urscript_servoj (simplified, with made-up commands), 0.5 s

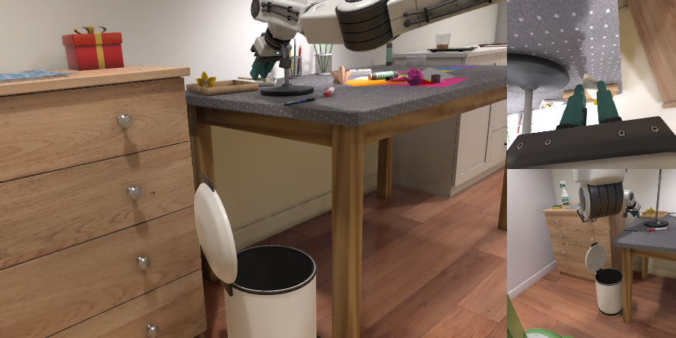R joints -80 72 69 67 -59 -56 -8, 890 489 824, 64 31 -71, -43 90 0, 20. Torso joints 248. Camera -389 649 919, 95 -10 -28, -12 -99 -5
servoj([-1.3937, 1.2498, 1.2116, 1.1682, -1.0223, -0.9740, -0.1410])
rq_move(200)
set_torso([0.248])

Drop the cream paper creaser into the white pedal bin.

servoj([-1.5763, 1.2297, 1.2268, 1.2753, -1.0643, -1.0271, -0.0899])
rq_move(255)
